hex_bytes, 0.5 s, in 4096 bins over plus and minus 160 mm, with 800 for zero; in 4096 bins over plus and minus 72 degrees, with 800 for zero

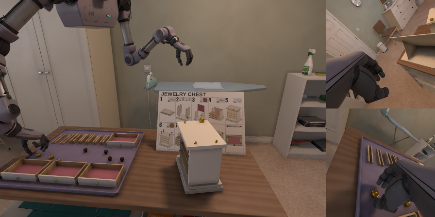R -599 469 734, 0 100 0, 60 0 80, 32, tips 15 23 124, 23 70 125, 5 71 126, -11 40 66, -27 38 59. L 132 138 1186, 12 99 0, -83 10 56, 25, tips 15 -27 124, 22 -67 125, 5 -66 125, -13 -67 122, -32 -68 110. Base. Camera 1329, -1 35 94, 100 2 0

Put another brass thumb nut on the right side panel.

7FC8008DA7FF7F97FFA95800800800800800800800800800800800800800800800800800800800800800BDC800800800800800800800800800800800800800800800800800800
